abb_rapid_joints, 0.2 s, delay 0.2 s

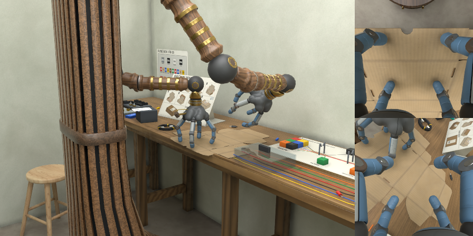R joints 59 32 -79 73 87 -87 5, 586 -144 175, -21 80 -57, 98 12 -18, 110, tips 0 -65 179, 64 0 179, 0 64 179, -64 0 179. L joints -49 -5 13 94 1 -89 -10, 422 5 23, 0 0 -100, -69 72 0, 139, tips 0 79 179, 79 0 179, 0 -79 179, -79 0 179. Torso joints 628. Base. Camera -650 -1582 594, 51 83 -23, 85 -52 -1
T_ROB_R: MoveAbsJ [59.2,32.4,-78.6,73.1,87.5,-87.0,4.6], vmax, fine, tool0;
T_ROB_R: g_MoveTo 110.1;
T_ROB_R: Set_thumb [0.0,-65.2,179.1];
T_ROB_R: Set_index [64.5,0.0,179.2];
T_ROB_R: Set_middle [0.0,64.5,179.2];
T_ROB_R: Set_ring [-64.4,0.0,179.1];
T_ROB_L: MoveAbsJ [-49.1,-5.4,12.8,94.1,1.0,-88.6,-9.8], vmax, fine, tool0;
T_ROB_L: g_MoveTo 138.8;
T_ROB_L: Set_thumb [0.0,79.2,179.3];
T_ROB_L: Set_index [79.2,0.0,178.9];
T_ROB_L: Set_middle [0.0,-79.2,178.9];
T_ROB_L: Set_ring [-79.1,0.0,178.9];
Set_torso [628.3];
Set_base [0.0,0.0,0.0];

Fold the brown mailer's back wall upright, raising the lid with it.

T_ROB_R: MoveAbsJ [51.6,27.4,-66.6,52.1,98.8,-74.9,-7.4], vmax, fine, tool0;
T_ROB_R: g_MoveTo 110.6;
T_ROB_R: Set_thumb [0.0,-65.1,179.0];
T_ROB_R: Set_index [64.9,0.0,179.3];
T_ROB_R: Set_middle [0.0,64.9,179.3];
T_ROB_R: Set_ring [-64.9,0.0,179.3];
T_ROB_L: MoveAbsJ [-49.0,-5.3,12.8,92.4,1.0,-86.9,-9.9], vmax, fine, tool0;
T_ROB_L: g_MoveTo 139.0;
T_ROB_L: Set_index [79.5,0.0,178.9];
T_ROB_L: Set_middle [0.0,-79.5,178.9];
T_ROB_L: Set_ring [-79.5,0.0,178.9];
Set_base [-0.1,0.0,0.0];
